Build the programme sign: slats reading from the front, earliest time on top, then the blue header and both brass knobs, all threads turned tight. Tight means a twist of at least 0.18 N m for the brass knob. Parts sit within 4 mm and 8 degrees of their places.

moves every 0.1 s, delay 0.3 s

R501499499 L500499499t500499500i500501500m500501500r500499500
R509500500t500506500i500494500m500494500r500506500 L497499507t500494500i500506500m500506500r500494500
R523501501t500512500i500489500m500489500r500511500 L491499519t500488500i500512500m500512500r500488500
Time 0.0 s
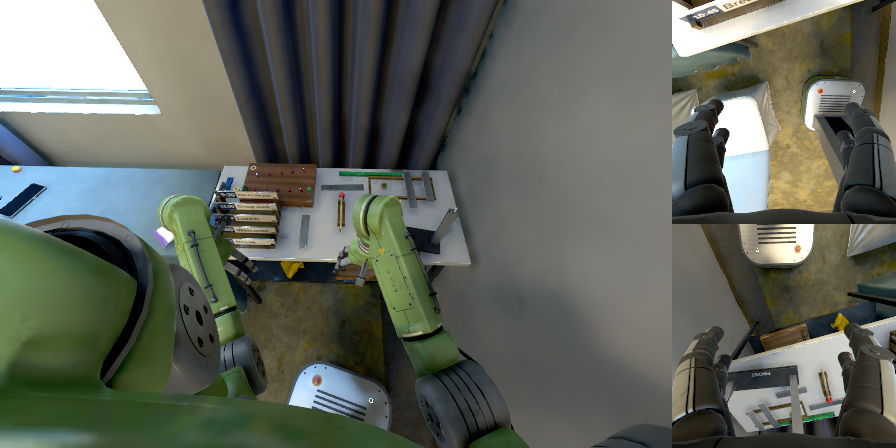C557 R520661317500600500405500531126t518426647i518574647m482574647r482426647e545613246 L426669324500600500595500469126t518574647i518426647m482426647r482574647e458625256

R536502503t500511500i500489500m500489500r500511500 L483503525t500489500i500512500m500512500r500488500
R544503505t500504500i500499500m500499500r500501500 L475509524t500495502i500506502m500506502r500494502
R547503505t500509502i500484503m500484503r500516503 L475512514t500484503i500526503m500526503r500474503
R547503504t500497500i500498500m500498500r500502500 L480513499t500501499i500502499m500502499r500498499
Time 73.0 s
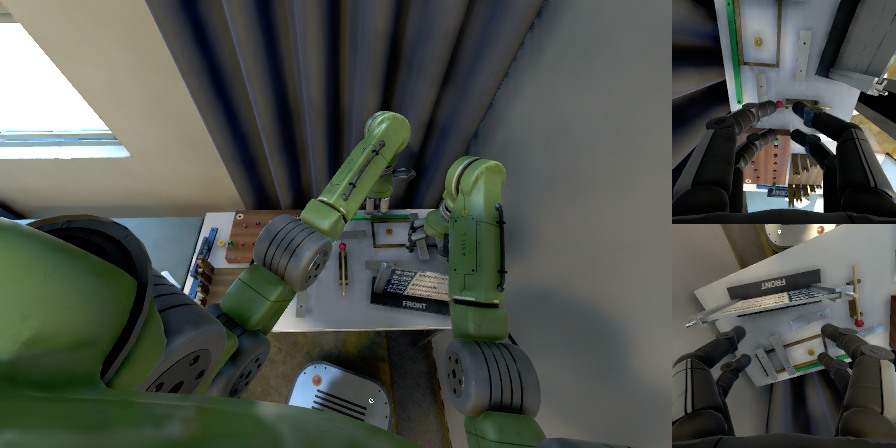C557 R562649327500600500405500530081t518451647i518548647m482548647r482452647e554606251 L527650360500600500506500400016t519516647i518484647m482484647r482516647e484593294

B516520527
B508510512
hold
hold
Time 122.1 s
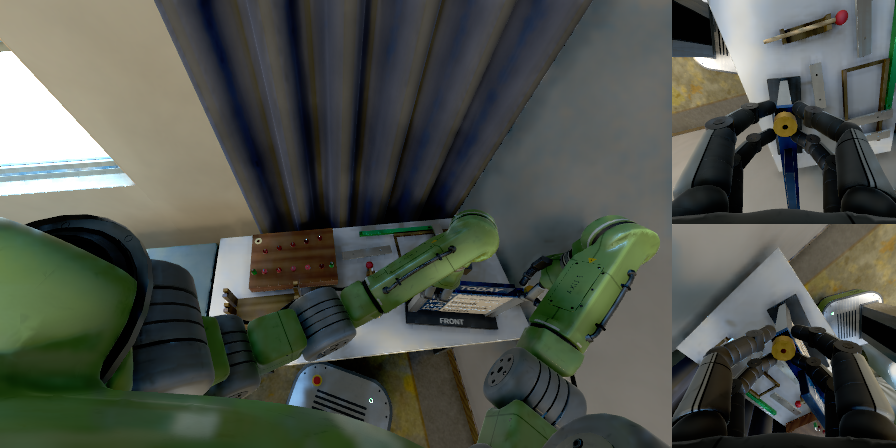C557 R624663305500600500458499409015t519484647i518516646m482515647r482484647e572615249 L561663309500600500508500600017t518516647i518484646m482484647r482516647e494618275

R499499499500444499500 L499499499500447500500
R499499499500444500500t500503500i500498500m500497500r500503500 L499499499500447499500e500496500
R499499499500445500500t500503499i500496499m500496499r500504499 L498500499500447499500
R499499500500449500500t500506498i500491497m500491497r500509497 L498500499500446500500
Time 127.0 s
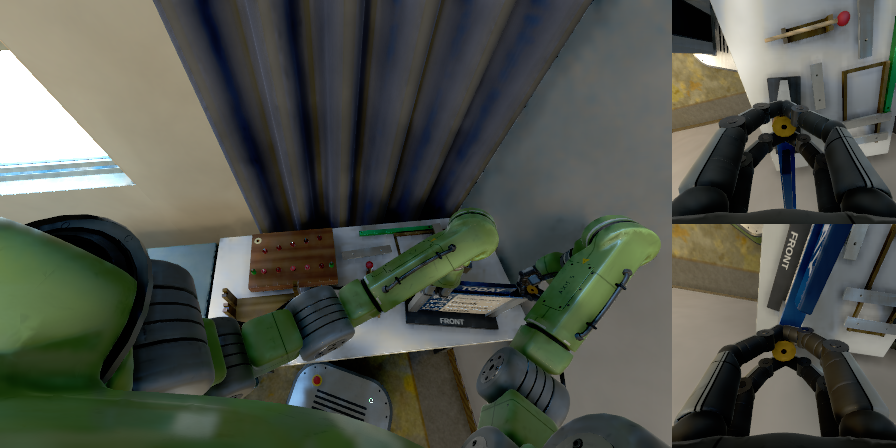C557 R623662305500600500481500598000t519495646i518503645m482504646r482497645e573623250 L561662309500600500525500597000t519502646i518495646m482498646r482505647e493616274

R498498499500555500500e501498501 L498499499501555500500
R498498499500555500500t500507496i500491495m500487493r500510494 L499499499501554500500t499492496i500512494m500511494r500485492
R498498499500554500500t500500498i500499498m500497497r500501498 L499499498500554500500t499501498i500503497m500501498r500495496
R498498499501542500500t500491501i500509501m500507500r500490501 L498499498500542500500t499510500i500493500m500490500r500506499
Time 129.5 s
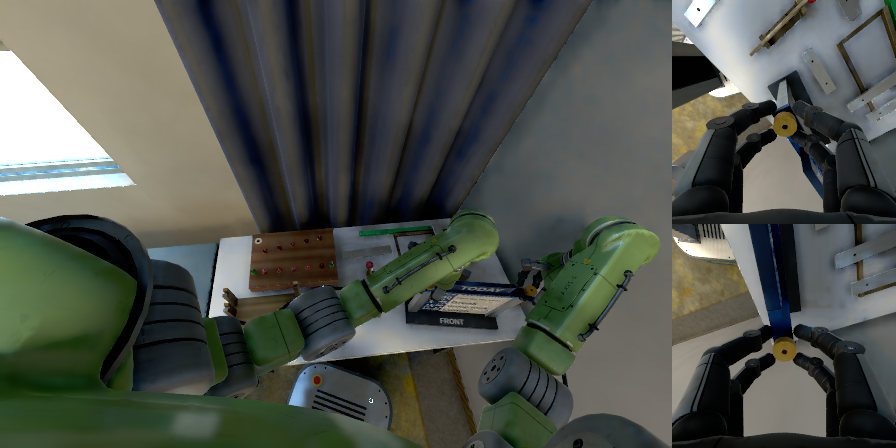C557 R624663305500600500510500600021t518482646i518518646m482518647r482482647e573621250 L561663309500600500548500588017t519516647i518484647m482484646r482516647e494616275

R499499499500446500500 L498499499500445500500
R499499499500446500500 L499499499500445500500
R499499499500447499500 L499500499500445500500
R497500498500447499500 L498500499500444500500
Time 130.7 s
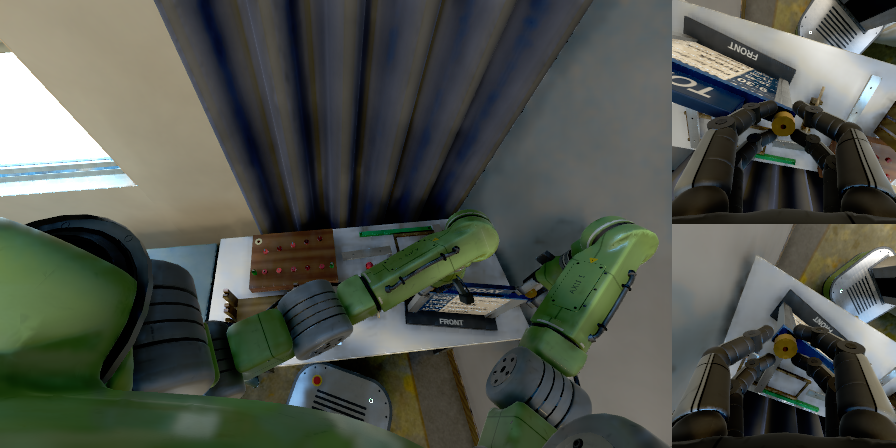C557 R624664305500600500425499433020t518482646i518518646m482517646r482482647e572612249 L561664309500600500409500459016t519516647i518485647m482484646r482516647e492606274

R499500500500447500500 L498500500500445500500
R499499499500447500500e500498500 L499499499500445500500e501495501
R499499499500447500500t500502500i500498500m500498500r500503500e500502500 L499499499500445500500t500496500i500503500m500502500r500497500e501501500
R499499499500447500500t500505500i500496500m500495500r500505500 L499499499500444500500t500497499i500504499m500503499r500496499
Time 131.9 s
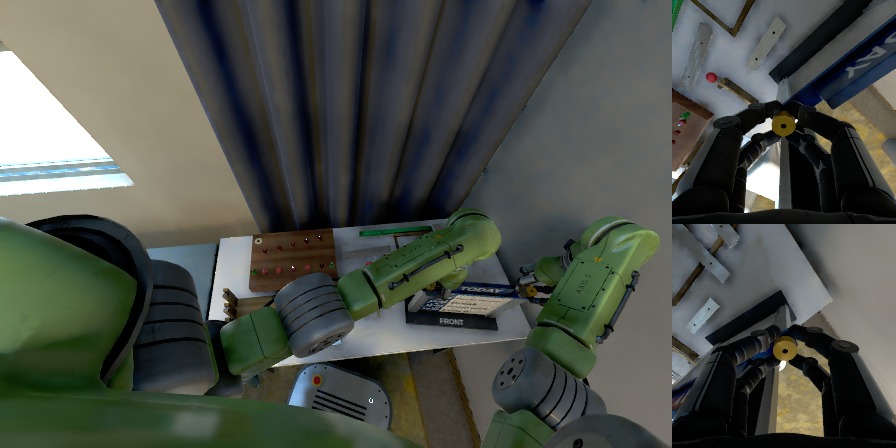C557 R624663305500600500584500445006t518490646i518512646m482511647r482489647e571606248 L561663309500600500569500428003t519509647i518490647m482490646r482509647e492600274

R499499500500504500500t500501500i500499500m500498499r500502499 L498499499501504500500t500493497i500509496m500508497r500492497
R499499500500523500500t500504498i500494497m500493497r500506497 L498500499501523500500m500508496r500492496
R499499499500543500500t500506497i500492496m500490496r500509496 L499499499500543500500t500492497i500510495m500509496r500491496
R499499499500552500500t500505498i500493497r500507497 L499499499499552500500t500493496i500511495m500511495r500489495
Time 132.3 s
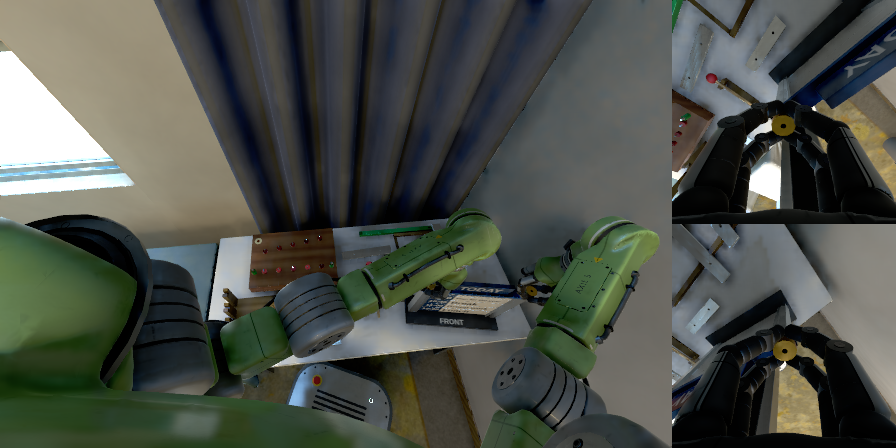C557 R623663305500600500583500445000t518494647i518508647m482508647r482493647e571606248 L561663309500600500568500427000t519506647i518492648m482493647r482506647e492600274

R499498500500554500500t500506497i500492496m500490496r500508496 L498499499500554500500t499494497i500512495m500512495r500488495
R498498500500555499500t500507497i500491496m500489495r500509495e502504502 L498499499500554500500t499493497i500513494m500513494r500487494e500512500
R498499499500555499500t500508496i500489495m500487494r500511494 L498499499500555500500t499492496i500514493m500515493r500485492
R498499499500554500500i500488494m500486493r500512494 L498499499500555500500i500515492r500484492
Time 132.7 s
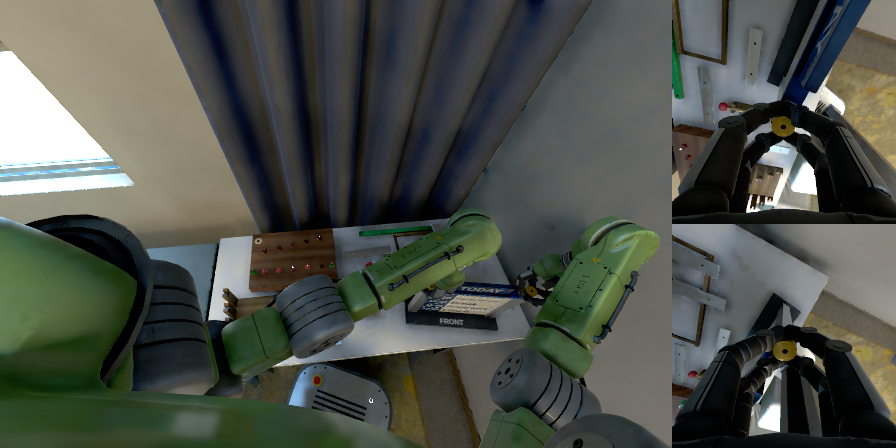C557 R624663305500600500544500410000t518495646i518507646m482508646r482495646e571609248 L561663309500600500522500402000t519502646i518494646m482494646r482505647e492602274

R498498499500554500500t500509495i500487493m500485493r500513493 L498499499500554500500
R498498499500554500500 L498499499500554500500t500492496
R498499500500555500500i500487494m500485493 L499499499500555500500
R498498500500555500500r500513494 L499499499500555500500
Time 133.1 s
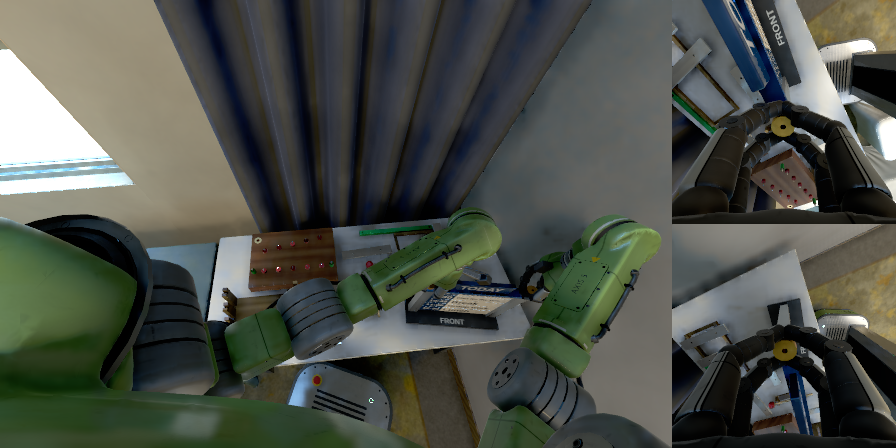C557 R623662305500600500465500406000t519495646i518507646m482507646r482496646e571611248 L561662309500600500444500417000t519502646i518494647m482494646r482505647e492605274

R498498500500554500500 L499499499500554500500
R498498500501554500500 L499499499500554500500
R498498500501554500500 L499499499500554500500
R498498500500554500500 L499499499500554500500i500515493
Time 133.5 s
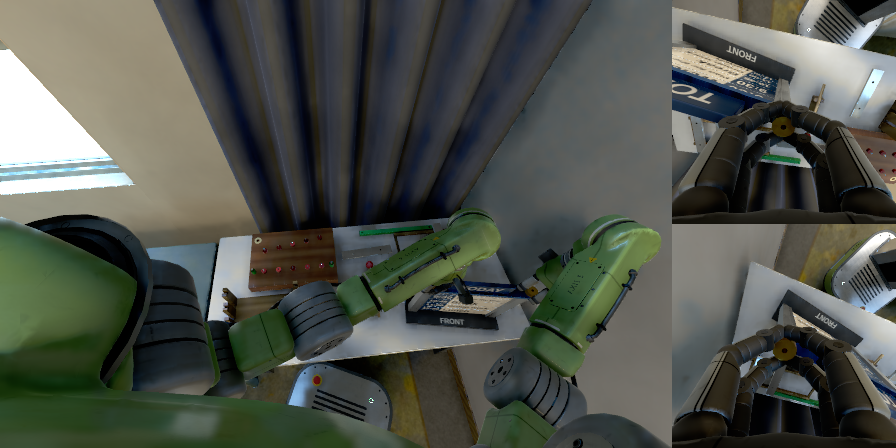C557 R624662305500600500408500462000t519495646i518506646m482507646r482496645e572615249 L561662309500600500401500484000t519502646i518494646m482494646r482505647e492609274

R498498500500555500500 L499499499500555500500
R498498500500555500500 L498499499500555500500i500514493r500485492
R498498500500554500500 L498499498500554500500i500514493m500514493r500485493
R498499500500554500500 L499499499500554500500
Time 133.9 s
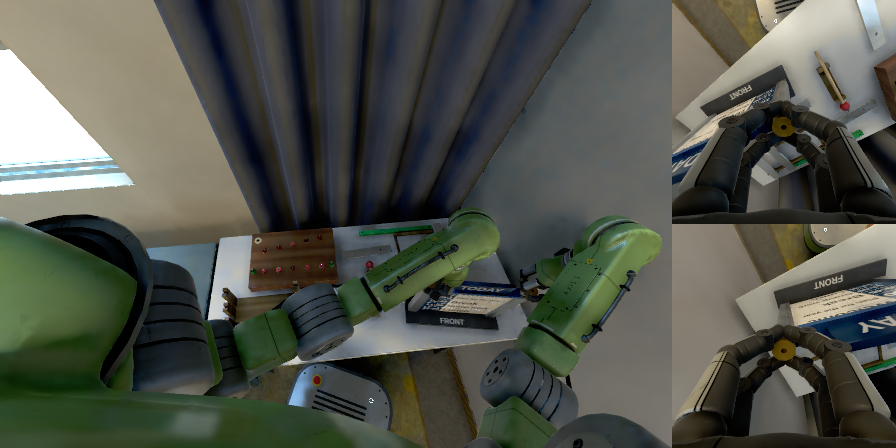C557 R623662305500600500409500541000t519494646i518506646m482506646r482495646e573619250 L561662309500600500420500561000t519502646i518495646m482494646r482505647e493612274

R498499500500555500500 L499499499500555500500
R498498500500555500500e501500501 L498499498500555500500
R499498500501554500500e500496500 L498499499501555500500
R498499499501554500500 L499499499501554500500
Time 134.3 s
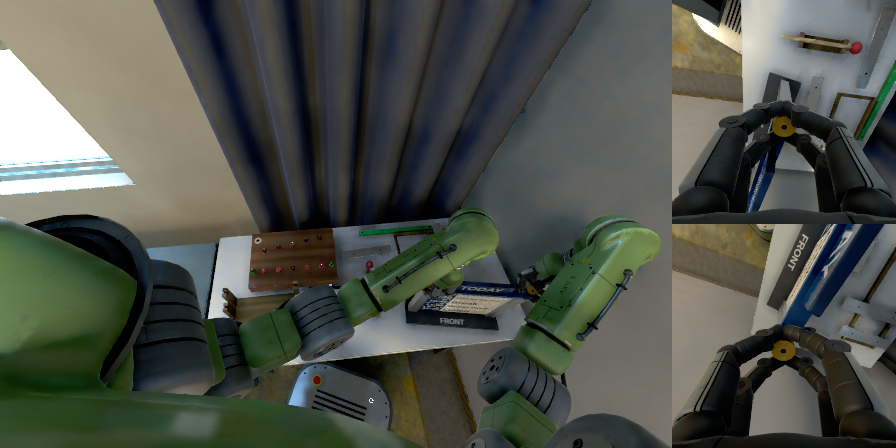C557 R623662305500600500467500594000t519494646i518505645m482506646r482495646e573623250 L561662309500600500489500599000t519502646i518495646m482494646r482506647e493615275

R498498499500554500500e501500501 L498499498500554500500
R498499499500555500500 L498499499500555500500t500492496
R498499499500555500500i500488494e501501501 L499499499500555500500t499493496i500513494m500513494r500486493
R497498499500554500500t500505497i500493496m500491495r500507495 L498499498500554500500t499498498i500508496m500508496r500491495
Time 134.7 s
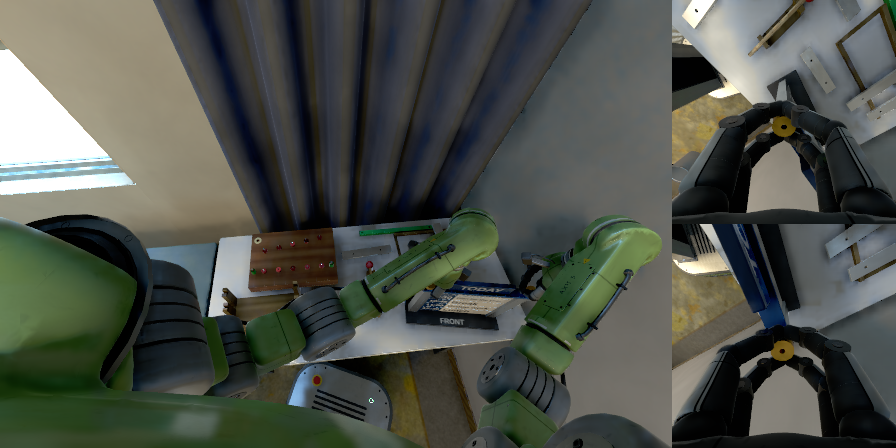C557 R623662305500600500546500589000t519495646i518506646m482507646r482496646e573623250 L561662309500600500565500576000t519502646i518495646m482495646r482506647e494618275

R497499499500550500500t500496499i500503499m500501499r500497499 L498499498500550500500t499507500i500497499m500497499r500502498
R498499500501532500500t500490501i500509501m500508500r500489501 L498499499500531500500t500513501i500490500m500490500r500509500
R498498500t499490501i500509501m500509500r500489501 L499498499500512500500t500514501i500487501r500509500
R498498500500502500500m500507501r500489502 Lt500512501i500488501m500492501r500508501
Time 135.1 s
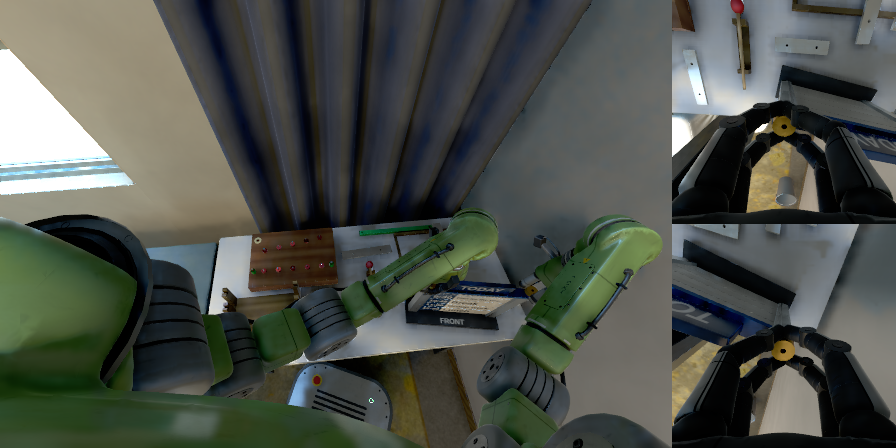C557 R623662305500600500596500527000t519495646i518506646m482507646r482496646e574624251 L561662309500600500600500504000t519502645i518495646m482495646r482506647e494620275

Rr500492501 Lt500504501i500495501
Rt500499500r500497500 Li500499500
Rr500500501 Lt500498500
Rr500501500 Li500501500
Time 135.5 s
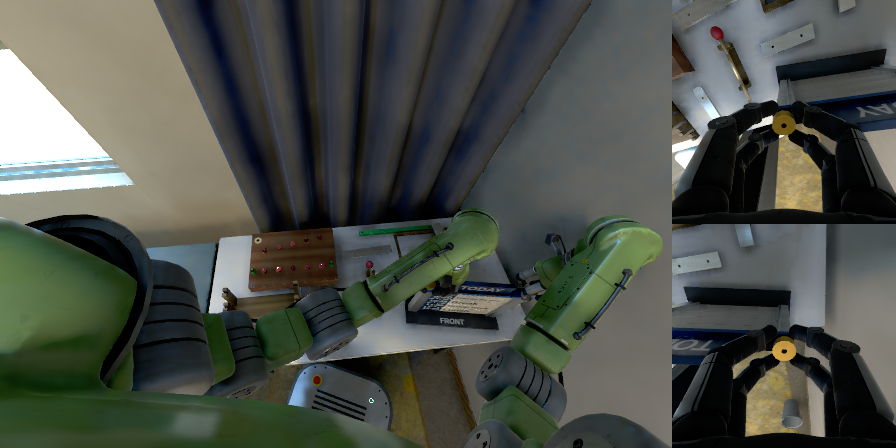C557 R623662305500600500600500499014t518485646i518514646m482515646r482486646e574625251 L561662309500600500597500475016t519516646i518485646m482486646r482514646e495621276

R499499498r500501500
R499499498
hold
hold
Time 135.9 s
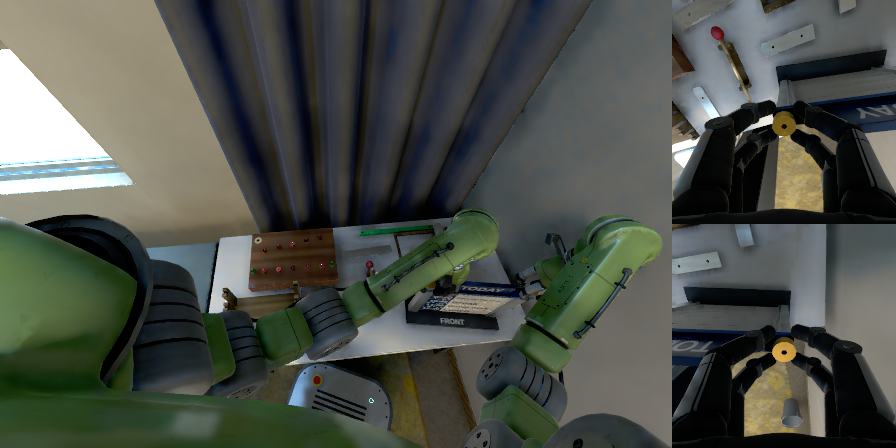C557 R624662305500600500600500499016t518484646i518516646m482516647r482483647e574625251 L561662309500600500597500476017t519517647i518483647m482484646r482516647e495621276

R499499500500477500500 L498499499500477499500
R499499499500454500500 L499500499500454499500
R498499499500446499500 L499500499500446500500
R498499499500446499500 L498499499500446500500
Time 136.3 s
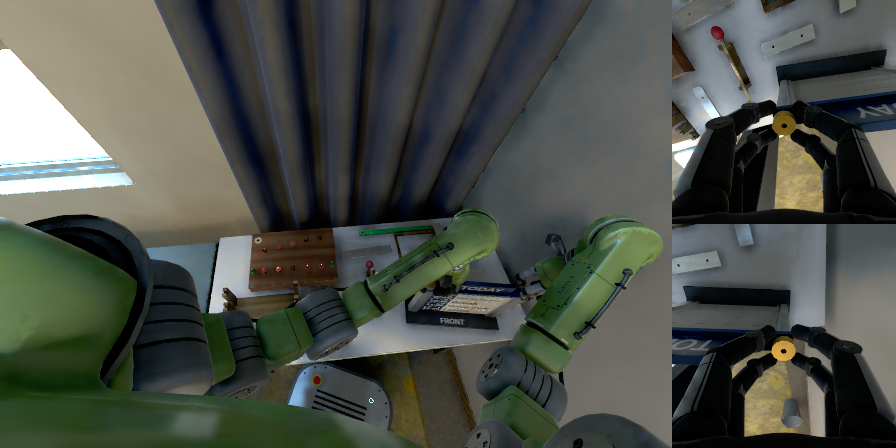C557 R624662305500600500600500499016t518484646i518516646m482516647r482484647e574625251 L561662309500600500597500476017t519516647i518484647m482484646r482516647e495621276

R498499499500445500500 L498499499500445500500
R499499500500445500500 L499500499500445500500
R499499500500445500500 L499499499500445500500
R499499499500445500500 L499499500500446500500
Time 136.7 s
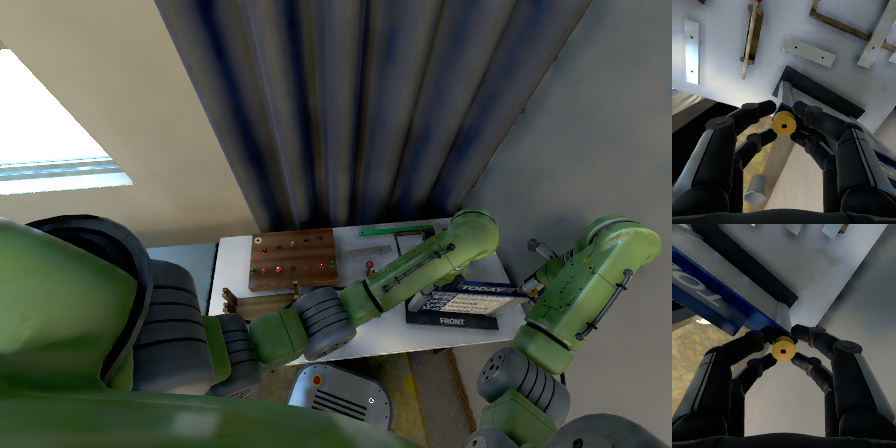C557 R624662305501600500575500567016t518484646i518516646m482516647r482484647e574622251 L561662309500600500588500547017t519516647i518484647m482484646r482516647e494618275

R499499499500445500500 L499499500500445499500
R499499499500446500500 L498500499500445500500e499495500
R498499499500446500500 L498499499500445500500
R498498499500445499500 L499499499500446499500
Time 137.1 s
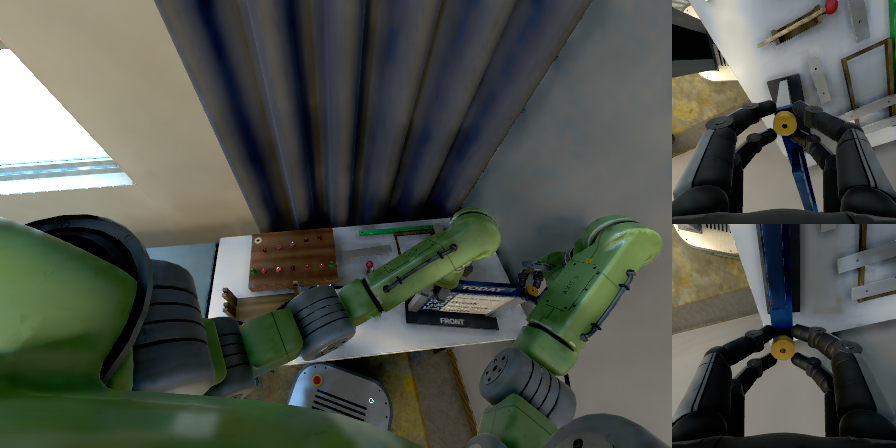C557 R624662305500600500501500600016t518484646i518516646m482516647r482484647e573619250 L561662309500600500525500597017t519516647i518484647m482484646r482516647e494614275

R498499499500445499500 L499500499500446500500
R499499500500446500500 L499499500500445500500
R499500499499446500500 L499499500500445499500
R498500499500445500500i500501501 L498500500500445499500
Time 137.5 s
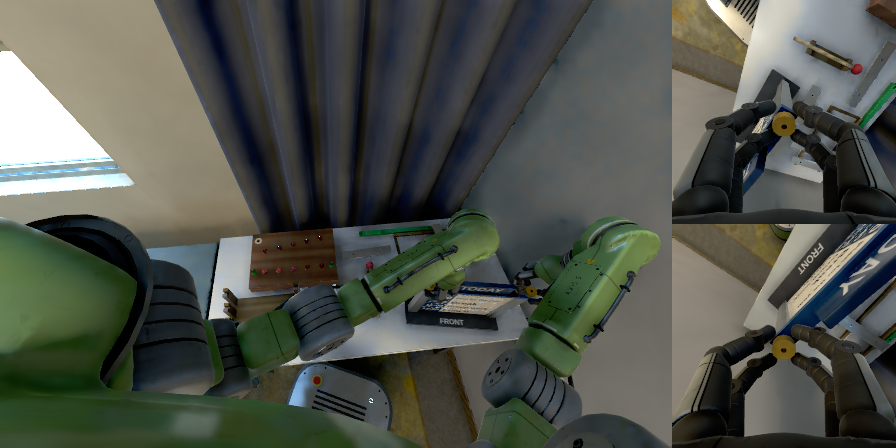C557 R624663305500600500428500569016t518484646i518516646m482516647r482484647e572616249 L561663309500600500446500584017t519516647i518484647m482484646r482516647e493612274

R498499500500445500500 L498500499500446500500
R499498500500445499500 L499499499500445500500
R499499499500445499500e499497500 L499498499500445500500e501494501
R498499498500446500500 L499499499500446500500
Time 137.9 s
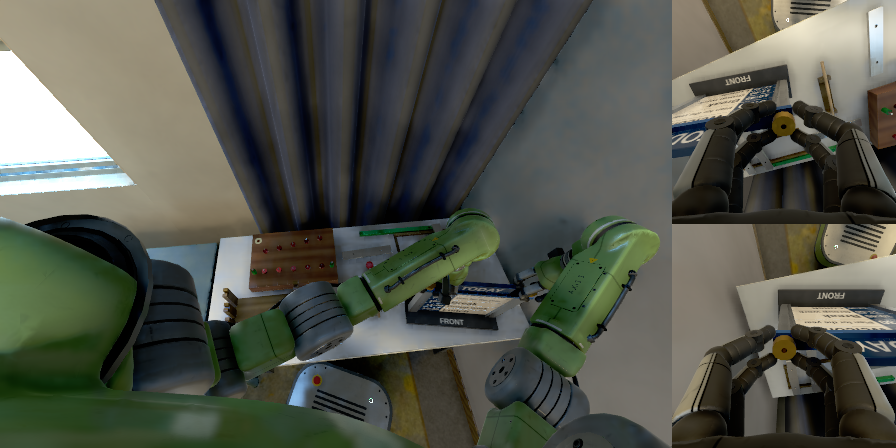C557 R624663305500600500400500495016t518484646i518515646m482516647r482484647e572613249 L561663309500600500402500518017t519516647i518484647m482484646r482516647e492608274

R499499499500445500500 L499500499500445500500
R499499500500445500500 L499499500500445499500
R499499499500445500500 L498499500500445499500
R498499499500445500500 L498499499500445500500
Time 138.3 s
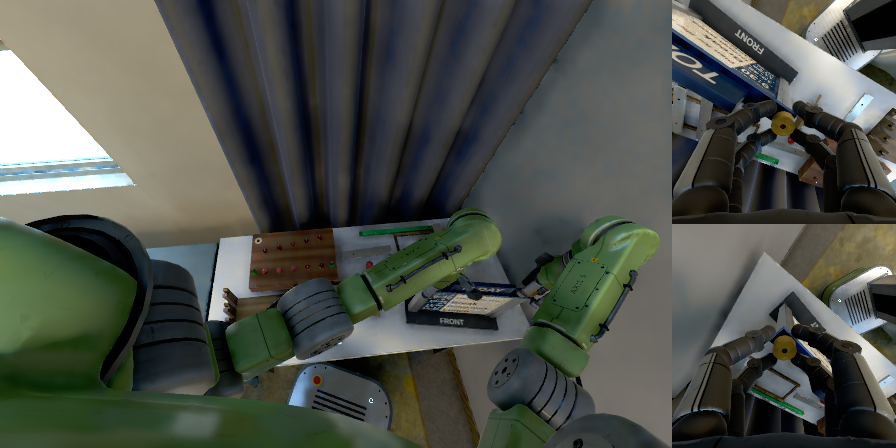C557 R624663305500600500436500423016t518484646i518516647m482515646r482484647e572610249 L561663309500600500420500441016t519516647i518484647m482484646r482516647e492605274

R498499499500445500500e500499500 L498499499500445500500e501496500
R499499499500445500500t500502500i500497500m500497500r500503500 L499499499500446499500t500497500i500503500m500502500r500497500e500502500
R499498499500445500500t500502499i500495498m500497499r500504499e501502501 L499500499500446500500t500498499i500504499m500503499r500496499
R499498500501450500500t500506498i500490496m500491497r500509497 L499499499500450500500t500494498i500509497m500509497r500491497e501500500
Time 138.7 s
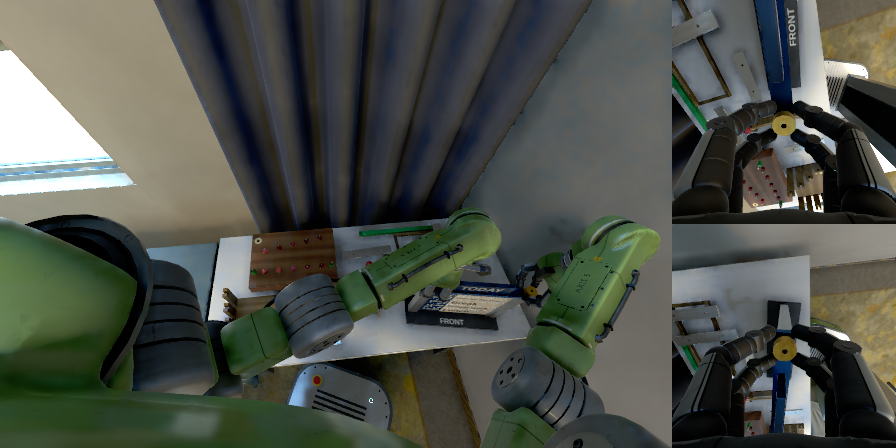C557 R624663305500600500513500401016t518484646i518516647m482516646r482484647e572607248 L561662309500600500489500401016t519516647i518484647m482484646r482516647e492601274

R499500500501471500500t500504500i500495500m500496500r500504500 L498500499500470500500t500496500i500504500m500504500r500496500
R499499499500494500500m500497501r500503501 L499499499500493500500i500503501m500503501r500497501
Rt500502501i500499502m500498501r500502501 L499499499500502500500t500498502i500502502m500501502r500498502
Rt500503501i500496501m500496501r500504501 Lt500496501i500504501m500503501r500496501
